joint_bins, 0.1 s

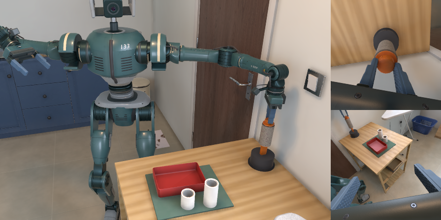R joints 73 103 -48 125 -36 64 -47, 336 -267 457, 35 75 -56, 93 -36 10, 110. L joints 43 87 -37 60 -95 94 -123, 337 696 241, 0 0 -100, -100 8 0, 32. Torso joints 427. Base. Camera 1453 278 859, -89 -2 -46, -2 100 0

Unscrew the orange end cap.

128 128 128 128 128 128 128 255 128 128 129 128 128 128 167 56 128 128 128 128
